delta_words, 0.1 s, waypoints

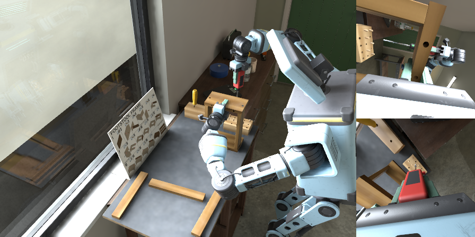R 297 921 1479, 0 100 -1, 81 1 59, 42. L 210 959 1314, 45 0 90, 0 -100 0, 18. Base. Camera 2078, -2 62 78, 100 4 0

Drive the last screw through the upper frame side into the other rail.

R up 36 tipaway 0 close 10 L right 0 tipright 1 close 18 B499500500
